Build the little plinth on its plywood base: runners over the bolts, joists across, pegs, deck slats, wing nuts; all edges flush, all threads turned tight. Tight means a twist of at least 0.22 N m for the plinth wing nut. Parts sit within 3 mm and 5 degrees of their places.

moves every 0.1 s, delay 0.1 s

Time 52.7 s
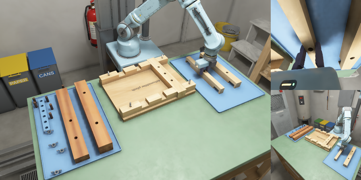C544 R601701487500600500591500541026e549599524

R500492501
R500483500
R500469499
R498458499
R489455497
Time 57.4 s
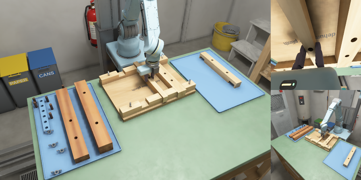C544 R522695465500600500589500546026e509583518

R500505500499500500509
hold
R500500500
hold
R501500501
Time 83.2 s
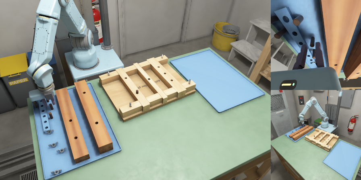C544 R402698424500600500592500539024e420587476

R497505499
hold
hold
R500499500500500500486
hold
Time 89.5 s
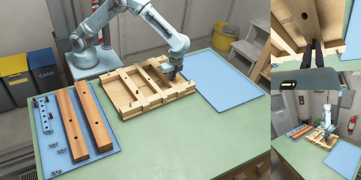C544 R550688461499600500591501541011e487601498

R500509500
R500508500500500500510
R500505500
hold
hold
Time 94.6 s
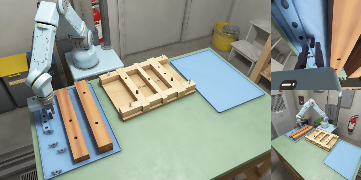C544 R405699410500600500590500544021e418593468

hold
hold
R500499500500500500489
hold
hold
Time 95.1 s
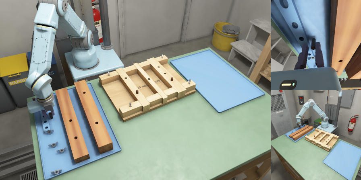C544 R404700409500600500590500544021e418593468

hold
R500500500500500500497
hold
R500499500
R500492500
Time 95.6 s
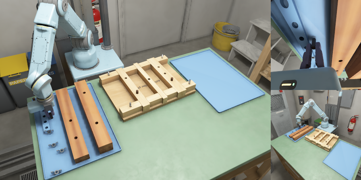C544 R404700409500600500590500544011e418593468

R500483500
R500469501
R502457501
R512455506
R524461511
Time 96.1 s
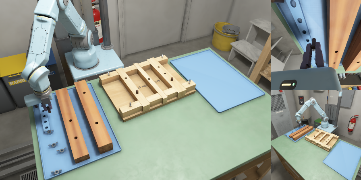C544 R404690410500600500590500543011e419588474

R535476516
R542490520
R547498522
R547500522
R547500522
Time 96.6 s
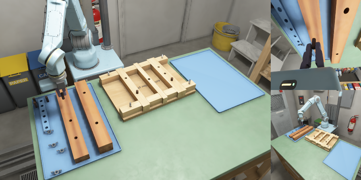C544 R424676419500600500590500544011e427581488

R547500522501501500500
R547500523
R547500522
R546500522
R548500522
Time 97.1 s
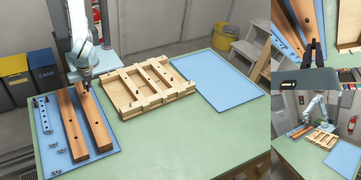C544 R450676431499600500591500542011e434578496

R547500522
R546500522
R547500522500501499500
R546500521
R547500522500500500500
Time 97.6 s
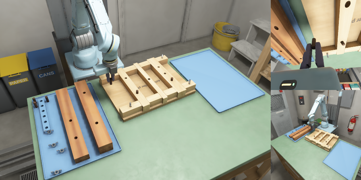C544 R476676443500600500591500542011e442577500

R547500522
R547500523
R547500522
R548500522500501500500
R546502521
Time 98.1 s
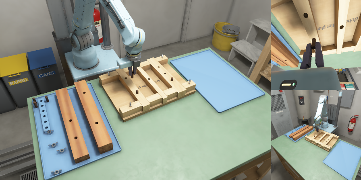C544 R502676455500600500591500542011e452580502

R539508519
R530514515
R519517509500500499500
R508517503
R501510500
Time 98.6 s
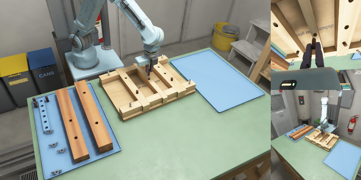C544 R521681464499600500591501541011e464584501

hold
hold
hold
R499502500
R499504500
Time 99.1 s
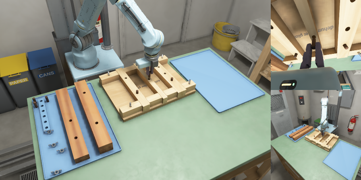C544 R521684464500600500591500541011e465585500

R500505500
R500506500
R500506500
R500506500
R500505500
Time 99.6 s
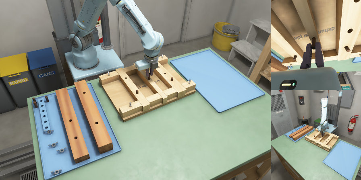C544 R521687464500600500591500541011e466586499

R500504500
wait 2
R500500500
hold
R500501500
R500504500
R500507500
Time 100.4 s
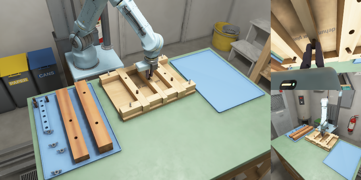C544 R521688464500600500591500541011e467587499

R500508500
R500508500500500500510
R500505500
hold
hold
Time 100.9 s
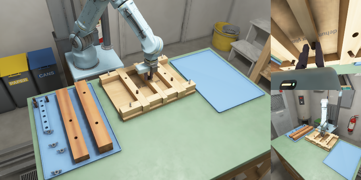C544 R521692464500600500591500541021e468588498

hold
R501500501
R502498501
R502492501
R500484500
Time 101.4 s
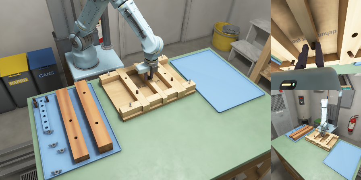C544 R521692464500600500591500541021e468588498

R495477499
R488474497
R475482494
R463493492
R455499490
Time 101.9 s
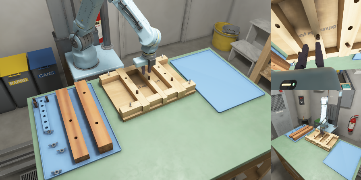C544 R516681463500600500591500541021e461583501

R452500489
R449500488
R449500489
R449500490
R451500489
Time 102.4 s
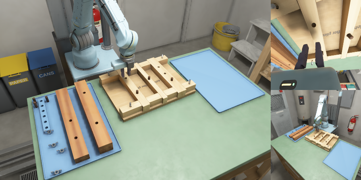C544 R492681458500600500591500541021e447577504

R451500489
R450500489
R450500489
R450500489
R449500489
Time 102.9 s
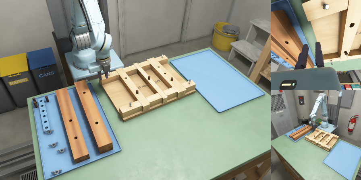C544 R462681451500600500591500541021e436575506

R450500489
R450500488
R449500489
R449500489
R451500489
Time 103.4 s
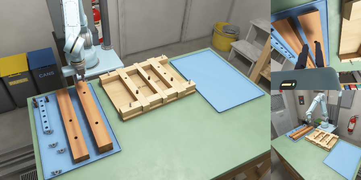C544 R434681445500600500591500541021e428574505

R451500488
R450500489
R451501489
R452504490
R462513491
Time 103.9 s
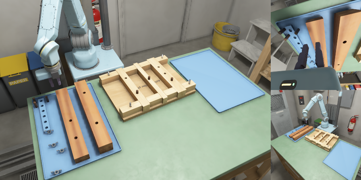C544 R406681439500600500591500541021e421576499

R472522494
R484524496
R494519499
R500511500
hold
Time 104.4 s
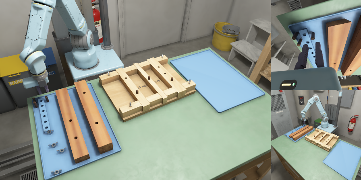C544 R393690437500600500591500541021e416580488

hold
hold
R500504500500498500500
R499509500500496500500
R499515500500496500500
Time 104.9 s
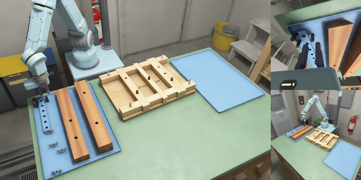C544 R393692437500600500591500542021e415581488

R500518501500496500500
R499516500
R497511498
R497505498
hold
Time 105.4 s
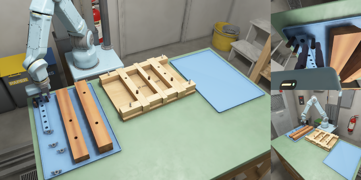C544 R392700436500600500588500547021e413584482

hold
R500500500500500500489
hold
hold
hold
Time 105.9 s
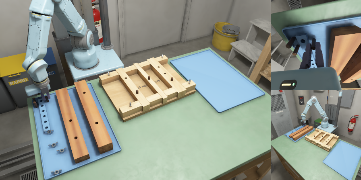C544 R392700436500600500588500547011e413584481

R500500500500500500497
hold
R500498500
R500491500
R500482500
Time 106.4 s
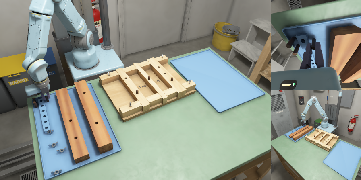C544 R392700436500600500588500547011e413584482

R501468501
R503456501
R514454504
R527462507
R540478510500501500500
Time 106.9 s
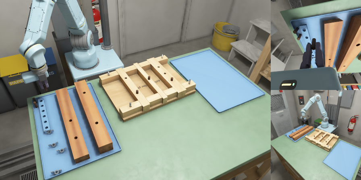C544 R396680437500600500588500547011e417577495

R547492512
R552498513
R551500514
R552500514501501500500
R550500513
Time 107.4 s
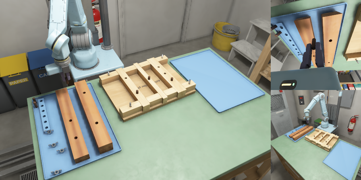C544 R420676444500600500589500546011e424573508

R551500514
R552500514
R551500513
R552501513500501500500
R552500514
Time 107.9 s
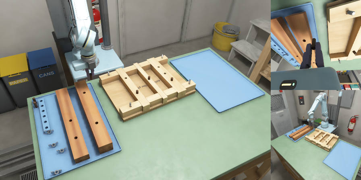C544 R451676451499600500589501545011e430573511

R551500514500501499500
R552500514
R552500514
R552500513
R552500513500501500500
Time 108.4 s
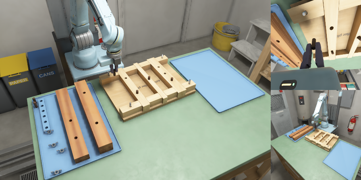C544 R479676459500600500590500544011e438574509

R552500514
R551500514
R552500514
R552500513500501499500
R551500513e531511497
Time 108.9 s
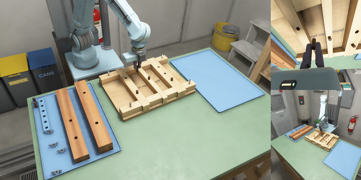C544 R505676466499600500590501543011e451578505

R551500513
R552500514
R548502513500501500500
R542508512
R535514509
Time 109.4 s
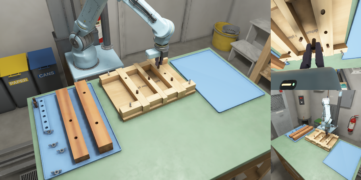C544 R535676474499600500591501541011e468586503

R521517505
R508517502
R501511500
hold
R500500500
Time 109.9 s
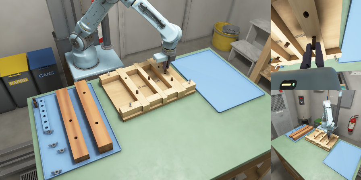C544 R543684475499600500591501541011e477592501

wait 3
R500501500
R500503500
R500506500
R500507500
R500506500
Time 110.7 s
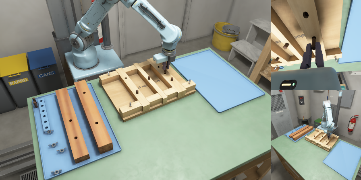C544 R543685475500600500591500541011e478592501

R500505500
R500505500
R500505500
hold
hold
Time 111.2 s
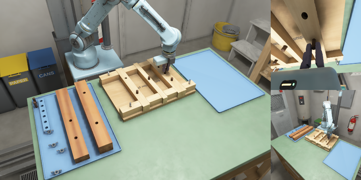C544 R543688475500600500591500541011e479593501

hold
R500504500
R500507500
R500509500
R500508500499500500510
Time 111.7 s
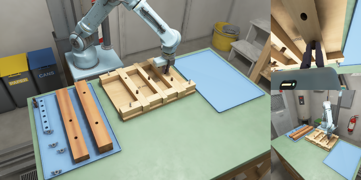C544 R543690475500600500591500541011e480594500

hold
hold
hold
hold
R501500501
R502499501
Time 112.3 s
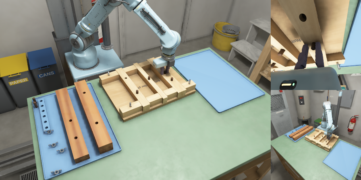C544 R543692475500600499591501541021e480594500

R502492501
R500484500
R494476498
R487474496
R474482492
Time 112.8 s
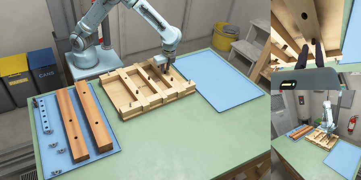C544 R543685475500600499591501541021e478592502

R463493489
R455499486
R451500485501500500500
R450500485
R449500484
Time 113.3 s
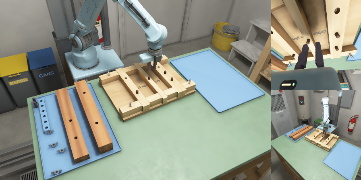C544 R525681470500600499591500541021e463584502

R450500485
R449500484
R449500484
R450500485
R451500485
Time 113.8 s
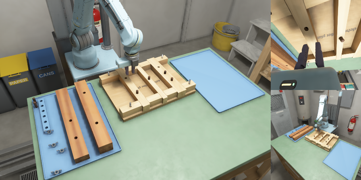C544 R494681461500600500591500541021e448578504

R451500485
R451500485
R450500485
R450499485
R451500485
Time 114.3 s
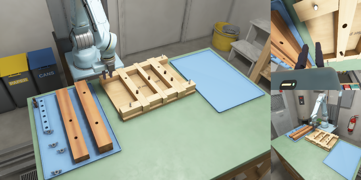C544 R467681453500600500591500541021e437575506

R450500484
R449500484
R451500485
R450500485
R450500484
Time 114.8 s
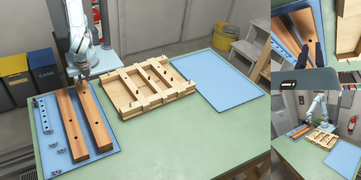C544 R442681445500600500591500541021e429574504

R450500485
R450500485
R450500485
R450500484
R450500484
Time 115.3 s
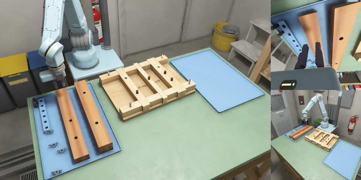C544 R412681436500600500591500541021e422576497

R450501485
R452503485
R461513488
R471522491
R484523495
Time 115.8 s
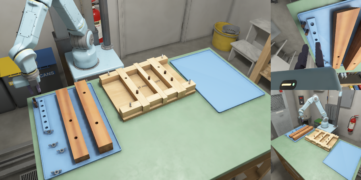C544 R386683429500600500591500541021e412581487

R494519498
R499511500
hold
hold
hold
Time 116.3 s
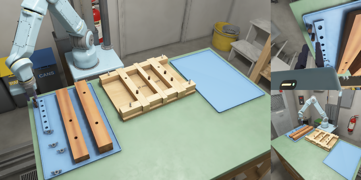C544 R381691427500600500591500541021e409585481

hold
hold
R501505500500502500500
R501511499500503500500
R500516499500503500500
R499518500500502500500
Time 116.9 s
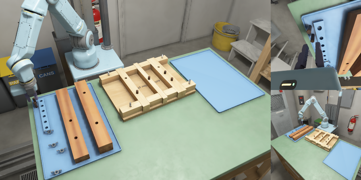C544 R382693427500600500592500540021e409586480

R498515500
R497510499
R498504499
R499502499
hold
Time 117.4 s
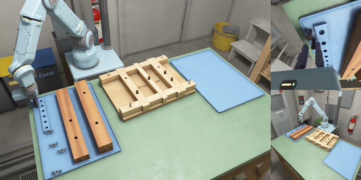C544 R381700427500600500593500537021e407589475

R500500500500500500489
hold
hold
R500500500500500500497
hold
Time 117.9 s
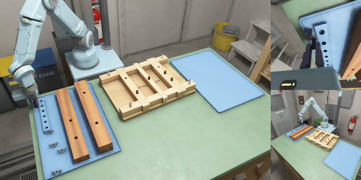C544 R381700427500600500593500537011e407589475

hold
R500499500
R500492500
R500483500
R500469500
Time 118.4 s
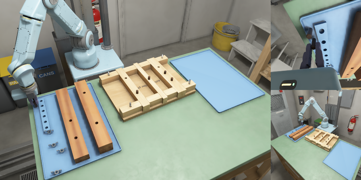C544 R381698427500600500593500537011e407588476

R502457501
R512455505
R524461509
R536475513
R544489516
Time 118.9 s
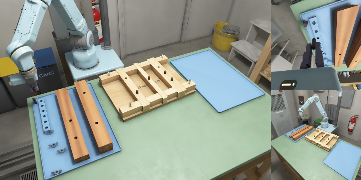C544 R388677429500600500593501537011e413580490

R547498517
R549500517501499499500
R549500518
R548500517500499500500
R548500518
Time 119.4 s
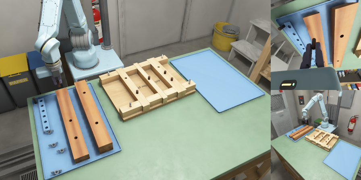C544 R414676439500600500592500538011e422575502

R547500518
R548500518
R548500517
R549500517500499500500
R549500517
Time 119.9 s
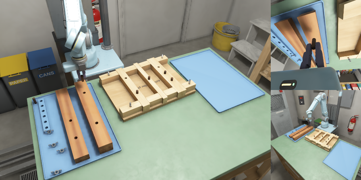C544 R441676448500600500592500539011e427573510

R549500518
R548500518
R549500518501499499500
R547500517
R548500517500499500500
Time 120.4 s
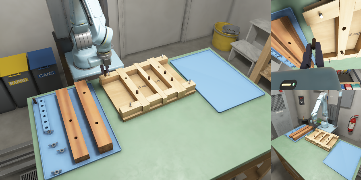C544 R465676457500600500592500540011e433573512

R547502517
R541508515
R532514512
R518517506
R507516502
